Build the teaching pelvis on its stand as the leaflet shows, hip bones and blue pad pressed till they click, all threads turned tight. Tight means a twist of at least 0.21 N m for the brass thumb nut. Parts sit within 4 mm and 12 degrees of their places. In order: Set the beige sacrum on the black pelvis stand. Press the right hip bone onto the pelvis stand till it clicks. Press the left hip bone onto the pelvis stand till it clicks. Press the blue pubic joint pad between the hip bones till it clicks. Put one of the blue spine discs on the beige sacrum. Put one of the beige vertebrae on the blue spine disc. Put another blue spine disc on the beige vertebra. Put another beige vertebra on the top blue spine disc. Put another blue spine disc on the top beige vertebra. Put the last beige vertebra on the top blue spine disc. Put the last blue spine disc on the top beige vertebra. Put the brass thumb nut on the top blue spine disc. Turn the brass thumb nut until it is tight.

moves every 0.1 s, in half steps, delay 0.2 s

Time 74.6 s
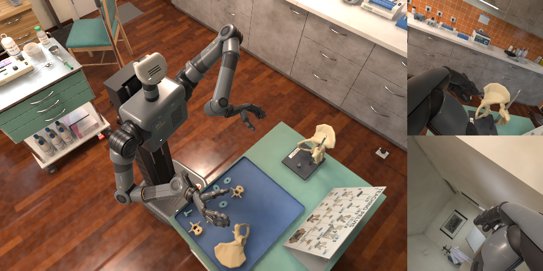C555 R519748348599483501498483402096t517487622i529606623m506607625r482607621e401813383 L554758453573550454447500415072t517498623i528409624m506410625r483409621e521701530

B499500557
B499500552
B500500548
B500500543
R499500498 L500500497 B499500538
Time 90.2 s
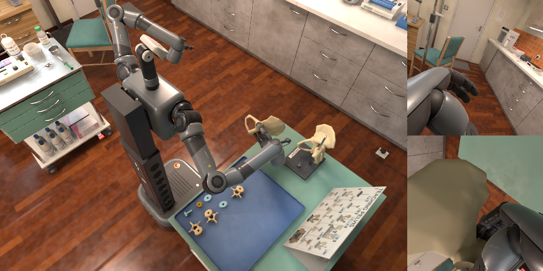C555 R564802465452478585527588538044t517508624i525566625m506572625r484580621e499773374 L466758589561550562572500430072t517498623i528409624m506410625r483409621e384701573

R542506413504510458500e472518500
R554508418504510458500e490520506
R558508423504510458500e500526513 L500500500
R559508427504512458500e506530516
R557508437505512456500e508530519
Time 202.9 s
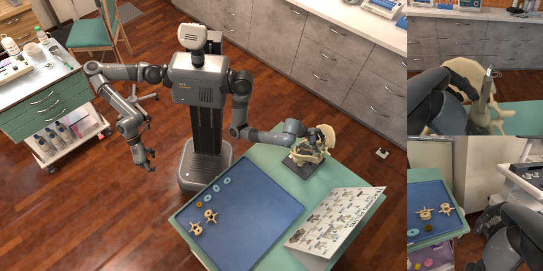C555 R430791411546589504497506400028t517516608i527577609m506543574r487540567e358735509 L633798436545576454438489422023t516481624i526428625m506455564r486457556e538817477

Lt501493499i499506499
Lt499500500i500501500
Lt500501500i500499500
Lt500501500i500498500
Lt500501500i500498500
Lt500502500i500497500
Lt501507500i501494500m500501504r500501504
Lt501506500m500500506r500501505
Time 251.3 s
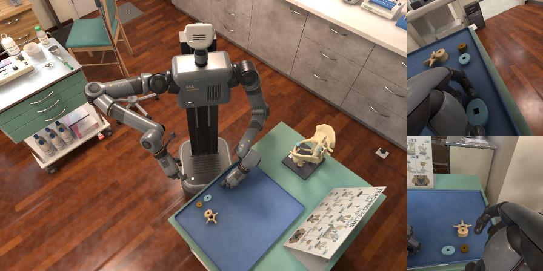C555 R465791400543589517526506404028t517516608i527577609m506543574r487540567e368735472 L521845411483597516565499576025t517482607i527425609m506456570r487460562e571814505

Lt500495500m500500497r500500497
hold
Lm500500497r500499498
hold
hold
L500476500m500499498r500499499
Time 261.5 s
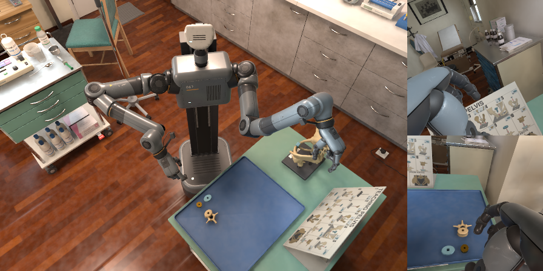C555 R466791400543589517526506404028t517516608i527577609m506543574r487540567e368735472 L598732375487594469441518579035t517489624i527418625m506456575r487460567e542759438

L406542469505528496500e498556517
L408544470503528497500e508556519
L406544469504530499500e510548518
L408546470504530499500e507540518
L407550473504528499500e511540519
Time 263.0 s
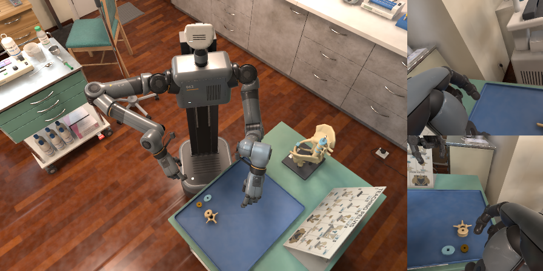C555 R465791400543589517526506404028t517516608i527577609m506543574r487540567e368735472 L530784363479598496507506600035t517489624i527418625m506456575r487460567e557794458

L436586504506520501500e510514515
L433588504506518501500e503510510
L433586504505518503500e492510509
L436584504505520503500e498502504
L439582504506518501500e496500498
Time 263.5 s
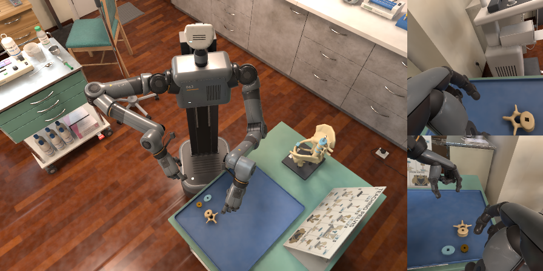C555 R465791400543589517526506404028t517516608i527577609m506543574r487540567e368735472 L511807364478597506525500597035t517489624i527418625m506456575r487460567e558798462

L441578505506516501500e493498495
L450564503503514500500e498492491
L467542501501510502500e499492493
L486522502
hold
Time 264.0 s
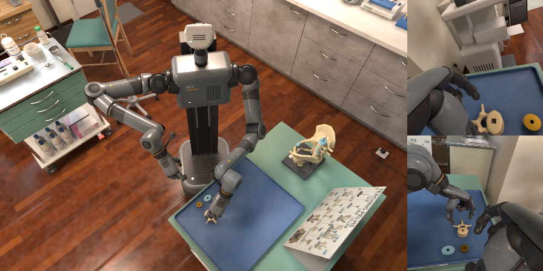C555 R465791400543589517526506404028t517516608i527577609m506543574r487540567e368735472 L497826365479597513539496592035t517489624i527418625m506456575r487460567e557796460

hold
hold
L499518498
L497536500500500503500
L497544500
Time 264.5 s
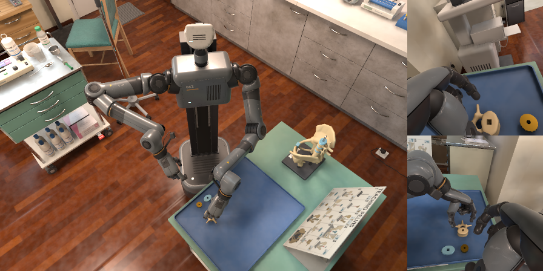C555 R465791400543589517526506404028t517516608i527577609m506543574r487540567e368735472 L496828365479597513539496592035t517489624i527418625m506456575r487460567e557797460

L498542501
L498536501e504502505
L498530501e507500502
L500516500
hold
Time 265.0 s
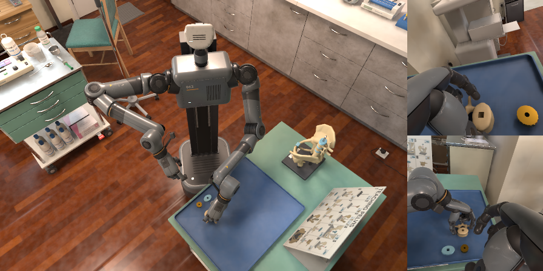C555 R465791400543589517526506404028t517516608i527577609m506543574r487540567e368735472 L495838365477597513539497592035t517489624i527418625m506456575r487460567e556798462

L498500501
hold
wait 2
Lt500495500i500505500
hold
Li500505500
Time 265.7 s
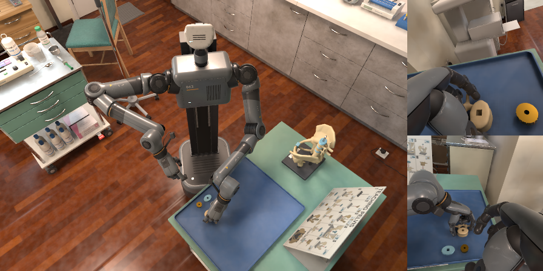C555 R465791400543589517526506404028t517516608i527577609m506543574r487540567e368735472 L495839365477597513539497592035t517489624i527418625m506456575r487460567e556798462

Lt500496500i500505500
Li500504500
Lt500497500i500505500
Lt500496500i500504500
Lt500496500i500504500
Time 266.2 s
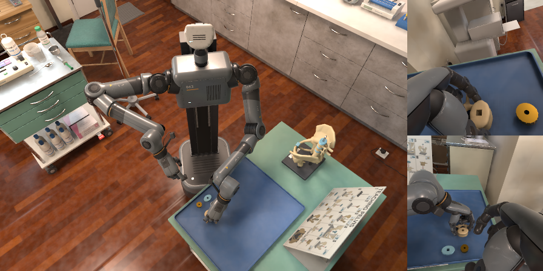C555 R465791400543589517526506404028t517516608i527577609m506543574r487540567e368735472 L495839365477597513539497592025t517483624i526426625m506456575r487460567e556798462

hold
Lt501492499i500507499m500500497r500500498
Lt501487497i499512497r500500497
Lm500500497
Lt502486497i499514496m500500497r500500497
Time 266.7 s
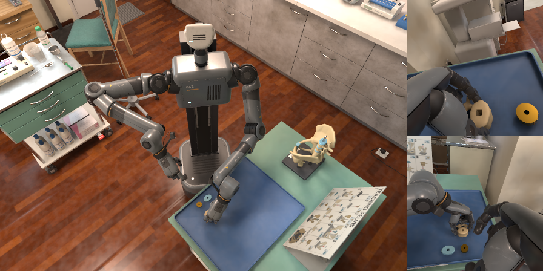C555 R465791400543589517526506404028t517516608i527577609m506543574r487540567e368735472 L495839365477597513539497592022t517480624i526428625m506456573r487460566e556798462

Li499514497m500500497r500500497
Lt503487498m500500497
Lm500500497r500500497
hold
L500486500m500500497r500499497
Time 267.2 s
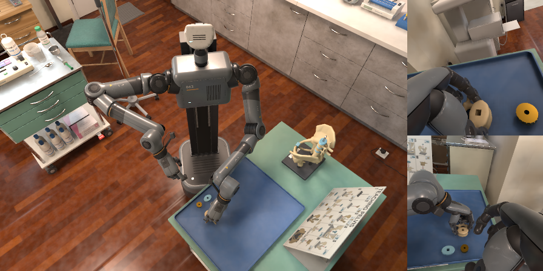C555 R465791400543589517526506404028t517516608i527577609m506543574r487540567e368735472 L495839365477597513539497592020t516479623i526429625m506456569r487460561e556798462

L502462499
L508440504m500500497r500499498
L521430509
L538426518
L556426526m500499499r500499499
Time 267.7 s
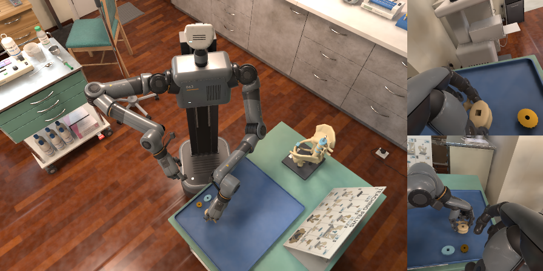C555 R465791400543589517526506404028t517516608i527577609m506543574r487540567e368735472 L496830366477597513539497592020t516479623i526430625m506456565r487459558e559797461

L568426532
L571426532503498500500
L569428533
L569428533
L571428532
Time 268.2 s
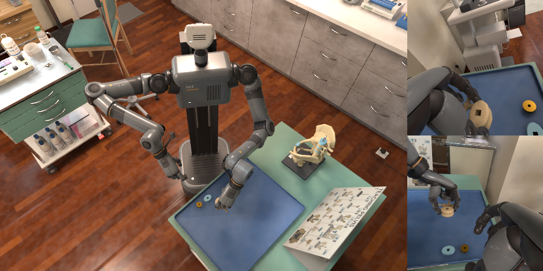C555 R466791400543589517526506404028t517516608i527577609m506543574r487540567e368735472 L512810373477597512538497592021t516479623i526430625m506455563r486458556e572796466

L571426532
L572426533
L571428535t504487498
L571426535
L571426532
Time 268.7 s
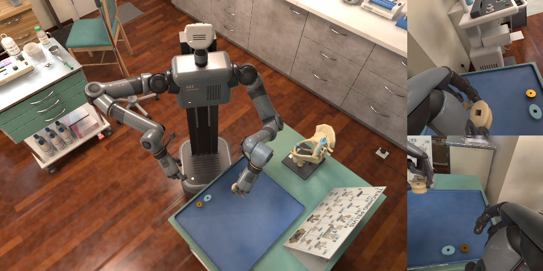C555 R466791400543589517526506404028t517516608i527577609m506543574r487540567e368735472 L531790383477597513538497592021t516479623i526430625m506455563r486458556e583792469

L574428532500498500500
L576436535e547468518
L583448540e570452538
L590460542e572452549
L594472544e562462558
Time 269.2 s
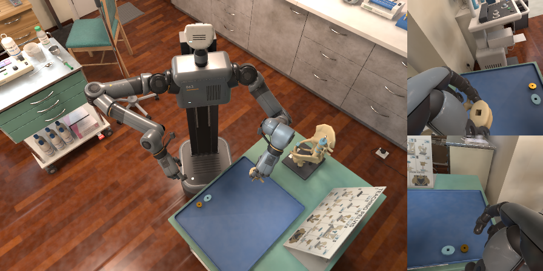C555 R465791400543589517526506404028t517516608i527577609m506543574r487540567e368735472 L551772392477597512537497593021t517479623i526430625m506455563r486458556e595784475

L594482544e550470563
L595486545e539478559
L594488547503498500500e537474563
L595488545e530474558
L597486547e526472556
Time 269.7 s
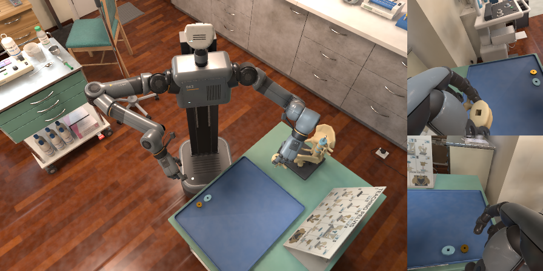C555 R466791400543589517526506404028t517516608i527577609m506543574r487540567e368735472 L576766405477597512537497593021t517480623i526430625m506455563r486458556e609776491

L595486545e524470553
L593488545e522466555
L593488545e518466550
L597488547500498500500e516464547
L597488547e512464539
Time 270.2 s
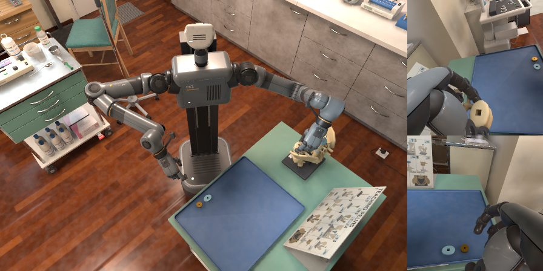C555 R466791400543589517526506404028t517516608i527577609m506543574r487540567e368735472 L602763418477597512536497593021t517480623i526430625m506455563r486458556e615768506

L594490547e510462536
L593492545e509460529
L588494543503498500500e508458522
L569504533e504466523
L537524519502496499500e500492521
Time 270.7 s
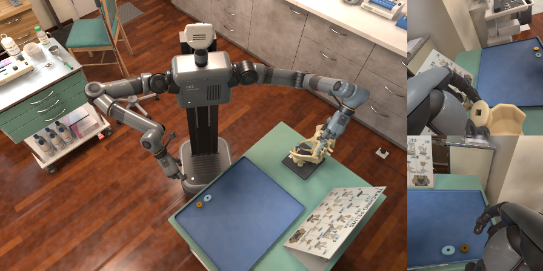C555 R466791400543589517526506404028t517516608i527577609m506543574r487540567e368735472 L628760430477597512535497594021t517480623i526430625m506455563r486458556e617758515

L514528507
L501516502
hold
hold
L500500500
